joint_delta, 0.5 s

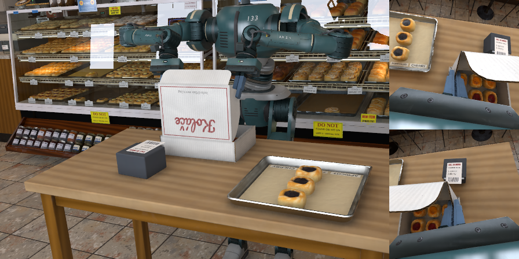R joints 93 41 -92 109 62 -73 64, 543 -130 221, 55 9 -83, 16 -99 0, 2. L joints 79 43 -74 110 56 -82 57, 541 147 221, 55 -7 -83, -14 -99 -1, 2. Torso joints 408. Base. Camera 1889 697 559, -84 -45 -29, -45 89 -8

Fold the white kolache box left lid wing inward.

R465482437646243403804498 L463495425648258435768498 T498 B500500500
